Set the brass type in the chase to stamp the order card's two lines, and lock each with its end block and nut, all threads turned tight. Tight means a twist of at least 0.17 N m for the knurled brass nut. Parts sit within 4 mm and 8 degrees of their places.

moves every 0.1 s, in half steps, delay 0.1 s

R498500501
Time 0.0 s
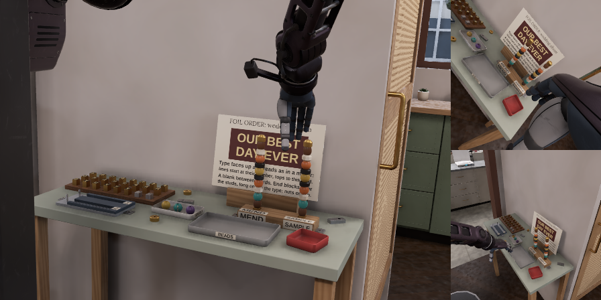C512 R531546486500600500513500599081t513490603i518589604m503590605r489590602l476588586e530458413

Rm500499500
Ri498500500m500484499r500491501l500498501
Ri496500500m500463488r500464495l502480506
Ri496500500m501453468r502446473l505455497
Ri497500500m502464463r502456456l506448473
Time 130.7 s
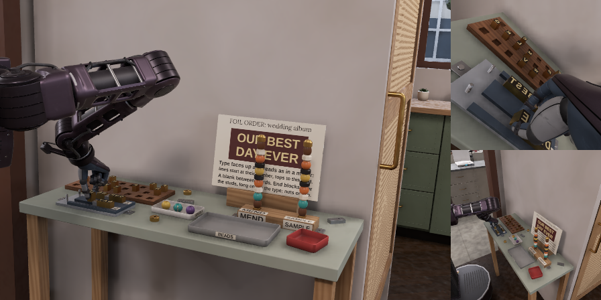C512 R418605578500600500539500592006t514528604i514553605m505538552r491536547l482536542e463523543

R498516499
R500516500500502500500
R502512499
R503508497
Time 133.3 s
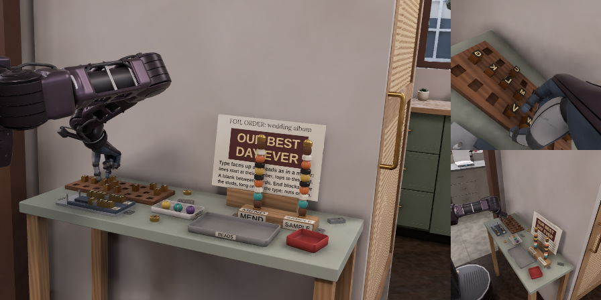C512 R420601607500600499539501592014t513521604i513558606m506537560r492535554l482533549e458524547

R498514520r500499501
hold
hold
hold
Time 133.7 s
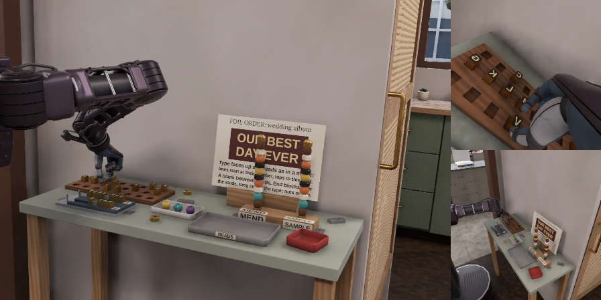C512 R420604612500600500539500592014t513521604i513558606m506537562r492534555l482533549e456528549

hold
R500512500500502500500
R501524502
R501528502
R500522500e502524501
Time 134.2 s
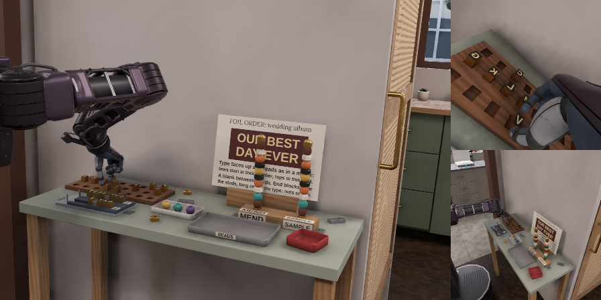C512 R420606612500600500539500592014t513521604i513558606m506537562r492533555l482533549e456530550

R498514499e503522497
hold
hold
hold
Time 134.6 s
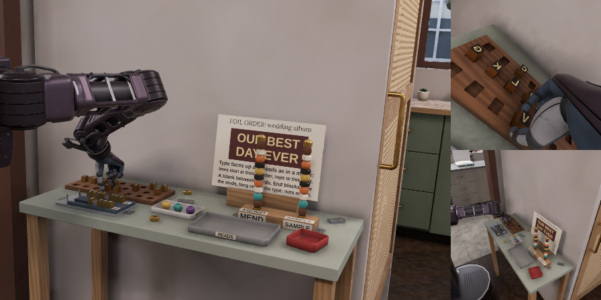C512 R421609612500600500539500592014t513521604i513558606m506537562r492533555l482533549e456534549

Rt500503501i500494500
hold
Rt500504500
Ri500496499
Rt500508498i501491498m500500499r500500499
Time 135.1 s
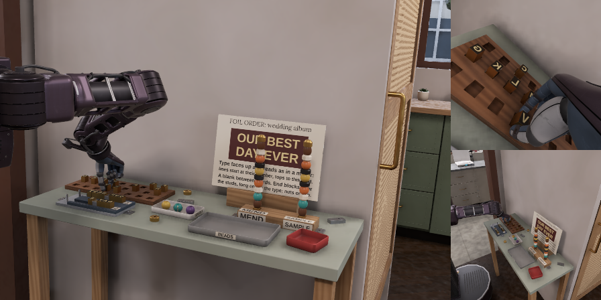C512 R421609612500600500539500592009t513524605i513553606m506537562r492533555l482533549e456534549

Rt500512496i502486495m500500497r500500498l501500498
R496486499t501516495i503485494r500500497
R496464499t501514496i502487495m500500497
R496448486i502488496m500500497r500500498l501500498
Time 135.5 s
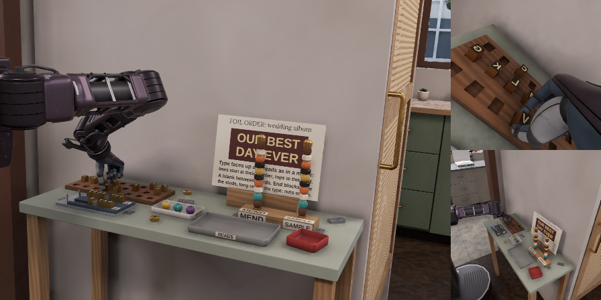C512 R420609612500600500539500592006t513525604i513550605m506537560r492533553l482533548e456534549

R491450464t501515496i501487496r500500498
R486462434t501514496m500500497r500500498l500500498
R481476407t501512497i502488496r500500498l500500498
R476486393t501508498i502490497m500500498r500500498e518470480
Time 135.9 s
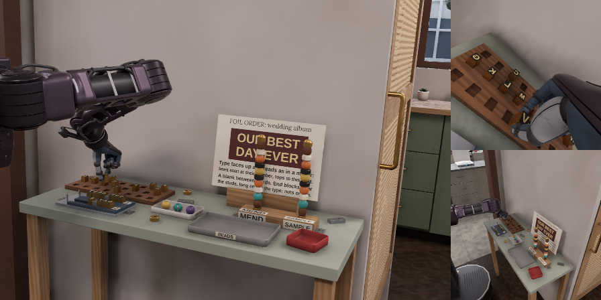C512 R419600606500600500539500592006t513526604i513551606m506537557r492533551l483533546e459527547

R474496393t501506499i501493498m500500498r500501498l500501498e502454492
R479506405498498499500t501505499i501495499m500500499r500501499l500501499e492458500
R482518424t500504499i500496499m500500501r500502500l500501500e490476506
R491528450t500503499i500497499m500500502r500501502l500500502e485494510
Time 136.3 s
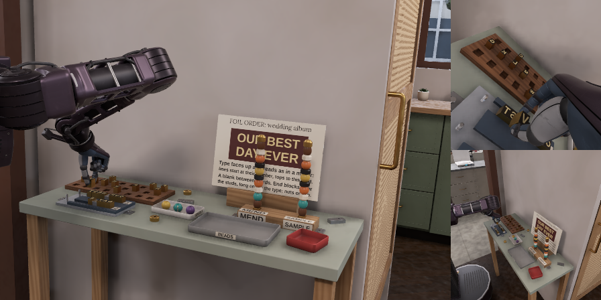C512 R415599586500600501539499592007t513525605i513551606m506537554r492534549l482534544e461520544

R497534474m500500503e486504513
R500530492t500502499i500497499m500500503r500500503l500499503
R501516498i500498499m500500503
Rt500503499i500497499r500499502
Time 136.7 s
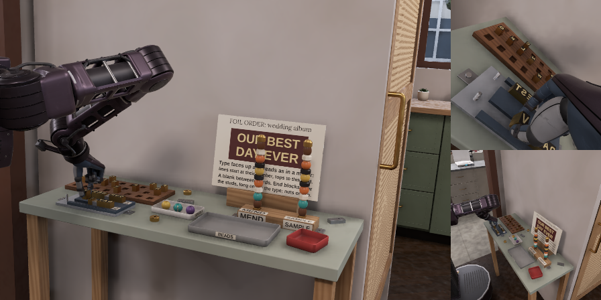C512 R414604579500600500538500592008t513524605i513552606m506537557r492535551l482534546e459521546

Rt501507498i501494498
Rt501511497i502489497m500500499r499500499l500501499
R498500501t502516495i503484494m500500497r500500498l501501498
R498504501499502496500t502517495i503483494
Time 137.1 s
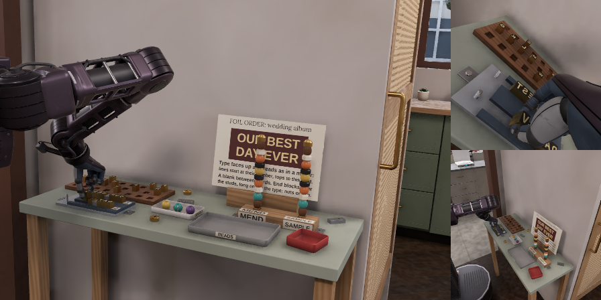C512 R415605579500600500538500592007t513525604i513551605m506537559r492534553l482533547e459521546

R495510503496504491500m500500497r500500498l500501498
R496514501t501515495i502485494r500500498
R498516501t501513496i501487495m500500498r500500498l500500498
R503512497t501510497i501489496m500500498r500501498l500500498
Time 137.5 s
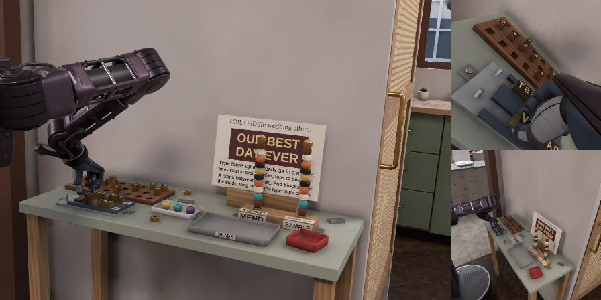C512 R414607580504600498540500592006t513526604i514551605m506537555r492534550l482535545e457522548

R505508497t501509498i501491497
Rt501508498i502492497m500501499l500501499
Rt501507498i501492498r499501499
Ri501493498
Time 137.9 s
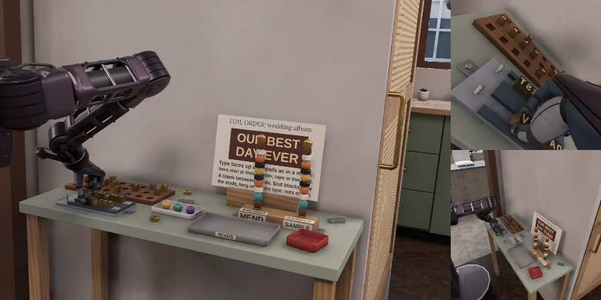C512 R415609579504600498540500592007t513525604i513551605m506537553r492535548l482535543e457524548

Rt500510497i501491497
hold
Rt500505499i500496499
Rt501500500i500500501
